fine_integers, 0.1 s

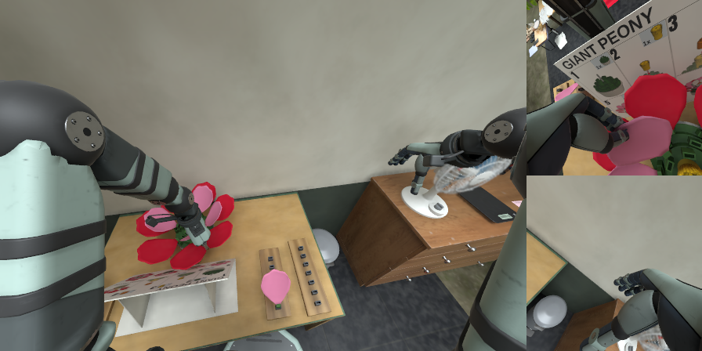R 454 -332 521, 0 0 -100, 100 0 0, 81, tips 13 -10 103, 18 89 104, 3 90 105, -11 90 102. L 402 236 264, 39 32 -86, 62 60 51, 0, tips 13 -32 104, 20 -42 105, 5 -43 104, -9 -36 46. Base. Camera 136 3 826, 71 2 -71, 3 -100 0
45397,-33205,52058,-22209,-22203,19,8060,1253,-1034,10329,1775,8898,10428,330,8962,10528,-1055,8989,10218,40225,23551,26384,11169,25871,6858,0,1305,-3240,10404,1977,-4185,10548,492,-4284,10421,-852,-3600,4650,0,0,0

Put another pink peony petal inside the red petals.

45389,-33203,52058,-22207,-22202,29,8060,1251,-1032,10330,1776,8896,10428,329,8961,10529,-1056,8987,10219,40142,23541,25127,11173,25856,6866,0,1530,-4312,10014,1771,-3527,10263,458,-3828,10173,-850,-3603,4642,-9,2,4
